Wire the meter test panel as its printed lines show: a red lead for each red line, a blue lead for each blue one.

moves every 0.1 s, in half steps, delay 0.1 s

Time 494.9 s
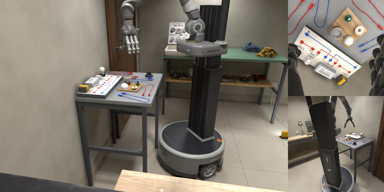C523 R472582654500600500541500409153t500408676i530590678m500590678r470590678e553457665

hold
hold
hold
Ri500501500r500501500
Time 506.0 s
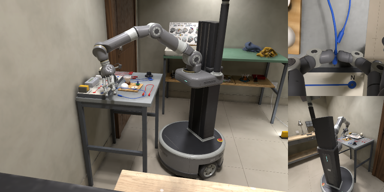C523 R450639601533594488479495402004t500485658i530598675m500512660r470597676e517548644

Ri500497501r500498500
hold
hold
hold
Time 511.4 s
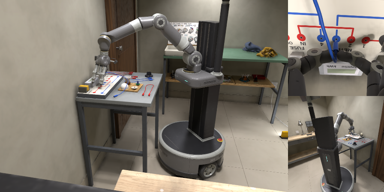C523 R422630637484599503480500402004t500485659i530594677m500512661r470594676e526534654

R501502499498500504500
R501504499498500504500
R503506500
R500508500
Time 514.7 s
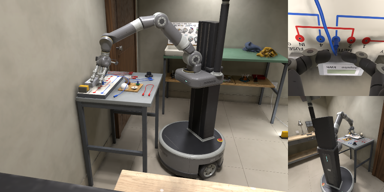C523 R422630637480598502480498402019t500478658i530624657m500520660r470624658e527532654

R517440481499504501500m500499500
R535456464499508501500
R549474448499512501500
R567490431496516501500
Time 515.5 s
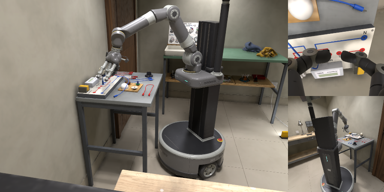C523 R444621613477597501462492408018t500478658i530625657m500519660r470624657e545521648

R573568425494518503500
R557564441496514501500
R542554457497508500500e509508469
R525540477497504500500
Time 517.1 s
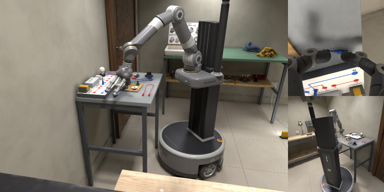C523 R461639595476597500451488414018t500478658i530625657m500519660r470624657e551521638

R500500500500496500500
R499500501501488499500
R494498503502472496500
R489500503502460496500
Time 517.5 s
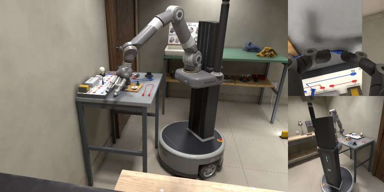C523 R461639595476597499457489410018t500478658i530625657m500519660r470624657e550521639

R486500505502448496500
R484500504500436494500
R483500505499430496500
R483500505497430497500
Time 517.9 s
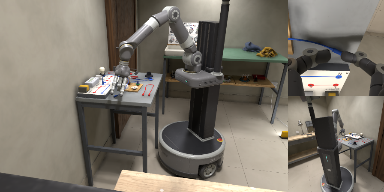C523 R457639596482598491499491400018t500478658i530625657m500519660r470624657e545522645

R483498502496430501500
R484500504496432501500
R486502505496442501500
R487500504494454503500
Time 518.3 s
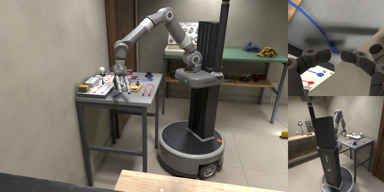C523 R454639597490598481549488414018t500478658i530625657m500519660r470624657e537525653

R493500501496468504500
R496500501497482503500
R499500499500492500500
R500500500500498500500
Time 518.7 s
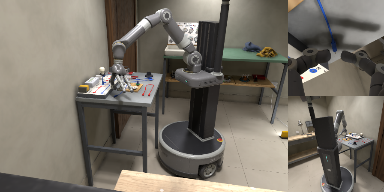C523 R453639597492597477567488427018t500478658i530625657m500519660r470624657e533527658

hold
hold
R499512501501500501500
R499524501504500502500
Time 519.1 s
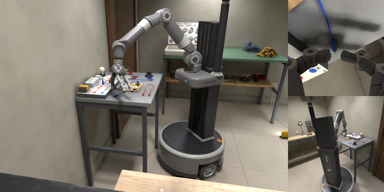C523 R453639597492597477567488427018t500478658i530625657m500519660r470624657e533527658

R500528500504500502500
R500526500503500503500
R500524500503500503500
R500524500
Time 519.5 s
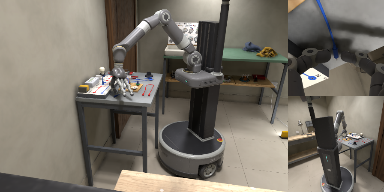C523 R452645597491597479568491427018t500478658i530625657m500519660r470624657e532528656

R500518500
R499512501
hold
R500502500
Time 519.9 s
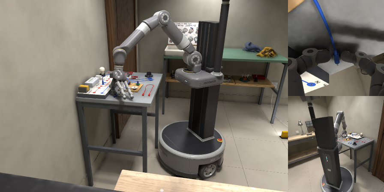C523 R452649597491597480567491427018t500478658i530625657m500519660r470624657e530530655

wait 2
Rt500504500m500496500
Rt500505500m500495500
Rm500495500
Rt500504500m500495500
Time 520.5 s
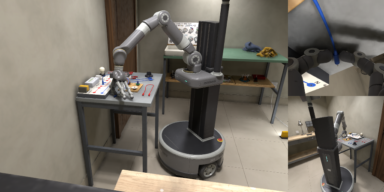C523 R452649597490597480568491427011t500482658i530625657m500516660r470624657e530530655

Rt500503500m500495500
Rt500504500m500495500
Rt500500499m500499499
Rt500501498i500498502m500495497r500497503
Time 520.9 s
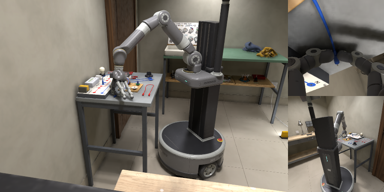C523 R452649597490597480568491427005t500484659i530625657m500512661r470624657e530530655

Rt500503497i500494505m500492495r500494505
Rt500504497i500492506m500492495r500493506
Rt500506497i500492506m500492496r500492506
Ri500492506r500492506
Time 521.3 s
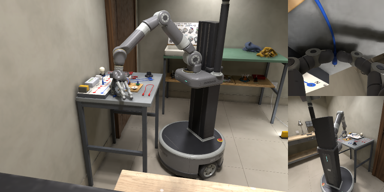C523 R452649597490597480568491427005t500484658i530617663m500511660r470619662e530530655

Ri500492505r500492506
Rt500504498i500492505m500494497r500492505
Rt500502499i500492505m500496499r500492505
Rt500503499i500492505m500496498r500492505
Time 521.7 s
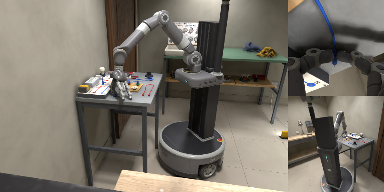C523 R452649597491597480567491427005t500484658i530610668m500511660r470608669e530530655

Rt500504498i500492505m500495497r500492505
Ri500492505m500494497r500493504
Rt500505497i500492505m500493496
Ri500492505m500492496r500497501
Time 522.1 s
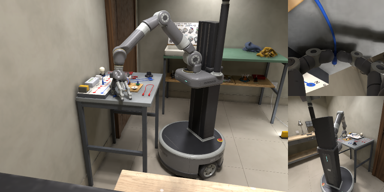C523 R453649597491597479567491427004t500484658i530607670m500511660r470600674e530530656

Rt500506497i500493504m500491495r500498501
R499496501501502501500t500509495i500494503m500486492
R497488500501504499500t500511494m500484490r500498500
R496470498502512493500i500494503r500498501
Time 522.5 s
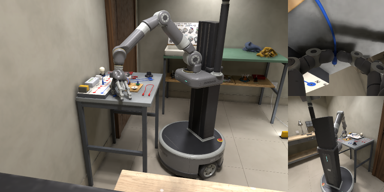C523 R452648597492597479567490426004t500484658i530603672m500511660r470597675e530530656

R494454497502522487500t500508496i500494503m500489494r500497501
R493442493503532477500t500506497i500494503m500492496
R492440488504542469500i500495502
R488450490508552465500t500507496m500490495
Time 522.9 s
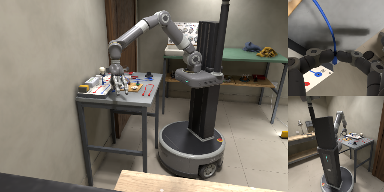C523 R451637596501598482549484414004t500484659i530596676m500511660r470594677e530530654

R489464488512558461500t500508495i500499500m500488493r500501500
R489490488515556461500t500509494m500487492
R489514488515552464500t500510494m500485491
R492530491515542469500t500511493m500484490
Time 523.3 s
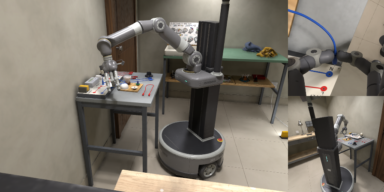C523 R449631594522597486504485401004t500484659i530594676m500511660r470595676e522540647

R494540494515532478500m500483490
R496536496509520486500
R499522499503510494500
R499510501501504499500t500509494i500499500m500486492r500499500
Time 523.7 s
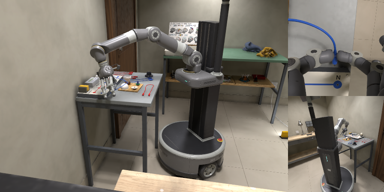C523 R448639593533593488480494402004t500484659i530594676m500511660r470595676e513555641

Rt500506496i500499501m500491495r500498500
Rm500492496r500499500
hold
Rr500501500
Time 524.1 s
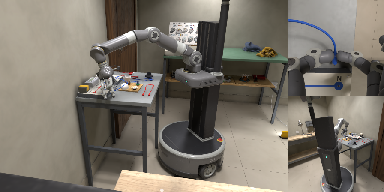C523 R448640593533593488480495402004t500484659i530594677m500511660r470593677e513555641

Ri500501499m500491495r500501500
R496500498t500508495m500488493r500501500
R492500500499500499500
R487500501t500509495m500487493
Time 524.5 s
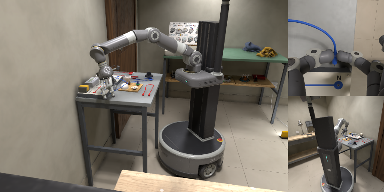C523 R447640592534593488480494402004t500484659i530594676m500511661r470595676e513556641

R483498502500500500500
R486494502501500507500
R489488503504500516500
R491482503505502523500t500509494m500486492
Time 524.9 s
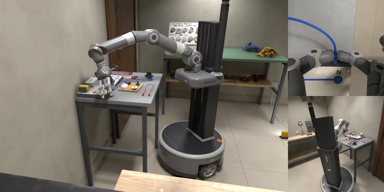C523 R444639593531594488480494402004t500484659i530595676m500511661r470595676e512558640

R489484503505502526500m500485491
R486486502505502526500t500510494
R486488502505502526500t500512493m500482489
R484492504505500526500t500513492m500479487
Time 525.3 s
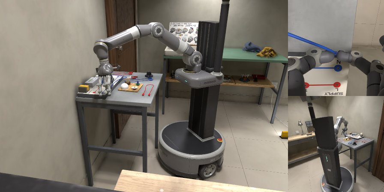C523 R441636594512599492479495402004t500484659i530595676m500511661r470595676e519547640

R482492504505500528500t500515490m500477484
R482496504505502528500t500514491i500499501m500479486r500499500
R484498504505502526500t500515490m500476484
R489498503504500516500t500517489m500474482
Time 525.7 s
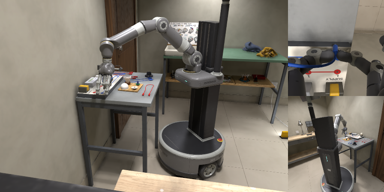C523 R437635595492600496480494402004t500485659i530594676m500511661r470594677e526539640

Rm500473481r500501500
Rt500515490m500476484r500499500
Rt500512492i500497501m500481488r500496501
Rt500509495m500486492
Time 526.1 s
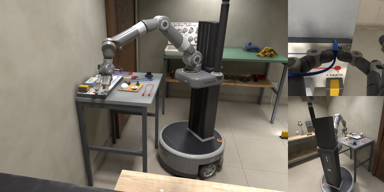C523 R436635595488599497480495402004t500485659i530594677m500511661r470593677e528537639

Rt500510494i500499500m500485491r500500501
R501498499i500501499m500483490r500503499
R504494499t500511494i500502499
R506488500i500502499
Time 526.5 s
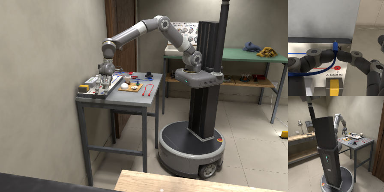C523 R436634595487599497480495402004t500485659i530592677m500511661r470593677e529536639

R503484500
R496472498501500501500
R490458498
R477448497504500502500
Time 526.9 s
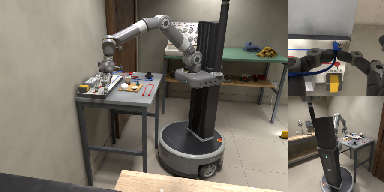C523 R435629595487599498480495402003t500485659i530594676m500511661r470593676e530535640

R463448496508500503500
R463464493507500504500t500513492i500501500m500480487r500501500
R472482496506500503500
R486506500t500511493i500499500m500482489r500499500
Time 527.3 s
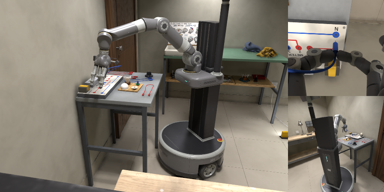C523 R429620594485599502480499402003t500485659i530594676m500511661r470594676e527539637

R496530498i500499500m500483489r500499500
R500540500m500482489
R500542500i500501500m500483489r500501500
R500534500
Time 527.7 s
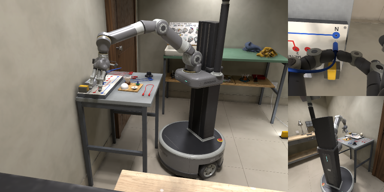C523 R427626594484599503480500402003t500485659i530593676m500511661r470593676e525542636

R500522500
hold
R500502500
hold
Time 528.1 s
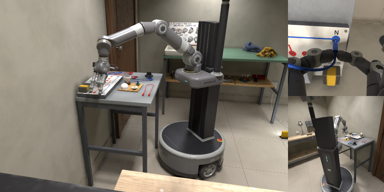C523 R427630594484599503480500402004t500485659i530594676m500511661r470594676e525543635

hold
hold
hold
R501502499500500503500
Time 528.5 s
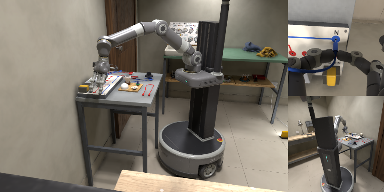C523 R427630594484599503480500402004t500485659i530594676m500511661r470594676e525543635

R501504499501502507500
R504504499501502507500
R503504500501500507500
R501506501
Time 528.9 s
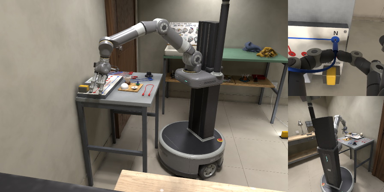C523 R428631593480598504480500402004t500485659i530594676m500511661r470594676e527541635

R500508500500500503500
R500510500
R500508500
R500506500
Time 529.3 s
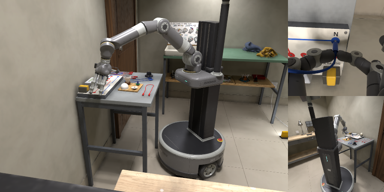C523 R428633594478597504480499402004t500485659i530594676m500511661r470594676e528540635

Rt500513492m500480487
Rt500515491m500477485
Rt500516489m500474482
Rt500519487m500470478
R500510500t500521485m500468475
R500514500
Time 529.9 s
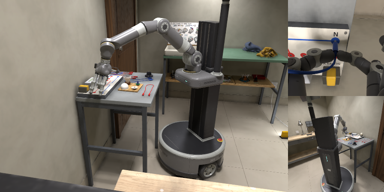C523 R428633593478597504480499402004t500485659i530594676m500511661r470594676e528540635

R500518500m500468476
R501522501
R501520501
R500526500
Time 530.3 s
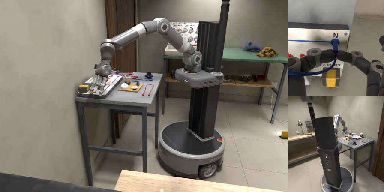C523 R428634593478597504480499402004t500485659i530594676m500512661r470594676e527540635

R500530500
R501532501
R500526500
R500520500
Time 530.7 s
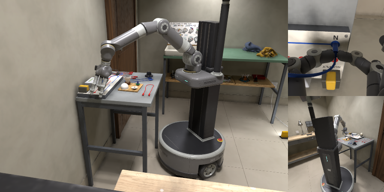C523 R428636594477597504480499402004t500485659i530594676m500512661r470594676e527541635

hold
hold
hold
R500510500t500518487i500503499m500471479r500503498
R500500503500500500500t500509493i500515492m500484489r500515492
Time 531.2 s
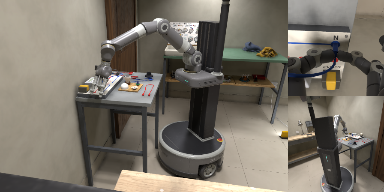C523 R428636594477597504480499402004t500485659i530594676m500512661r470594676e527541635

R500498503t500498498i500524486m500501497r500522488
Rt500493500i500521486m500508499r500518489
R499490501t500493500i500515489m500509499r500515489
R500478500i500505495r500505496
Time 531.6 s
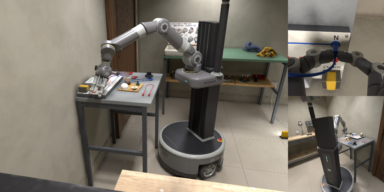C523 R428636594477597504480499402007t500483658i530617664m500513659r470616665e527540635

R500464500t500498500i500508493m500503501r500506495
R503450500i500505496m500500501r500505495
R507440502500496500500r500505496
R517440503500488497500i500502498m500499500
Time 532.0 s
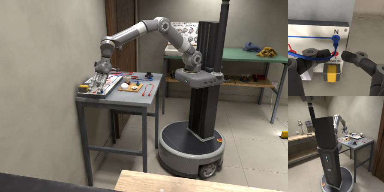C523 R428628594477597504480499402019t500478658i530623659m500520660r470620661e529538636

R534452507500476494500
R554468510502466493500
R576482513502452490500
R592494515500440489500
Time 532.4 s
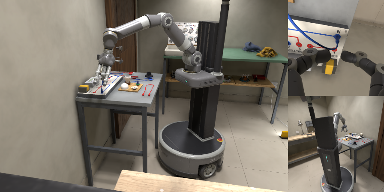C523 R435618595480598500497499400018t500478658i530625657m500519660r470624657e535531641

R600500518500436489500
R603502518497432489500
R604506517496430490500
R604514520495432491500
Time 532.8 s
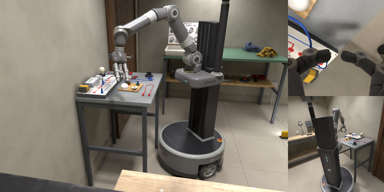C523 R457617598489599492545498411018t500478658i530625657m500519660r470625657e546519652

R606530518492432491500
R604544517490432493500
R596558517489436497500
R586566515489444497500
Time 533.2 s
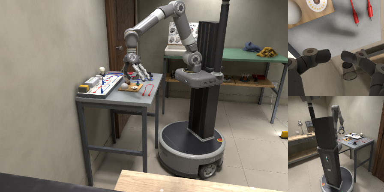C523 R481623602500599483584491446018t500478658i530625657m500519660r470625657e557513661

R568562513492456497500e506496506
R548552507493468498500
R528536504494482500500
R511520503
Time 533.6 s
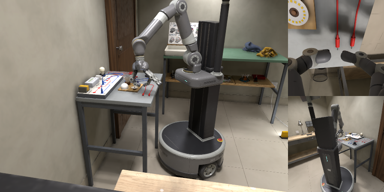C523 R496636604507597478597488480018t500478658i530625657m500519660r470625657e559512663

R501508501
R500504500501500499500
hold
hold
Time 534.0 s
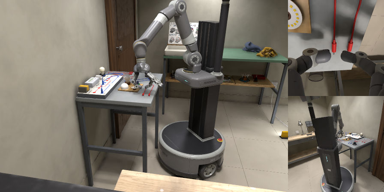C523 R498639604508597477598488483018t500478658i530625657m500519660r470625657e558512663

R501510499
R501520499500498500500
R500526500
R500526500
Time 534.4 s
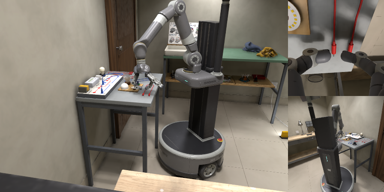C523 R498642604509597477598487483018t500478658i530625657m500519660r470625657e556513663

R501524499
R500522500
R500518500
R500512500
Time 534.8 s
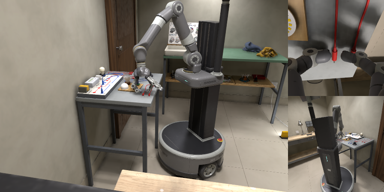C523 R498647604509597477598487483018t500478658i530625657m500519660r470625657e553514662

R500506500
hold
hold
hold
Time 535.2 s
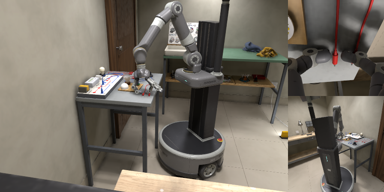C523 R498649604509597477598487483018t500478658i530625657m500519660r470625657e551515662

Rt500505500m500495500
hold
Rt500505500m500495500
Rt500504500m500495500
Rt500503500m500495500
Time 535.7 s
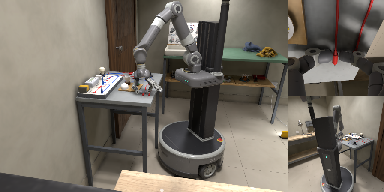C523 R498649604509597477598487483008t500483658i530625657m500514660r470625657e552515662

Rt500504500m500495500
Rt500500499m500499499
Rt500501498i500497502m500496497r500498502
Rt500502497i500494505m500495496r500494505
Rt500504498i500493506m500494497r500493506
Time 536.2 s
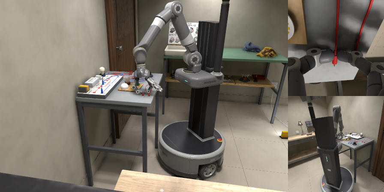C523 R498649604509597477598487483005t500484658i530624658m500512660r470625657e552515662

Ri500492506m500493497r500493506
Ri500492506r500492506
Rt500503499i500492506m500496498r500493505
Ri500492505r500496503
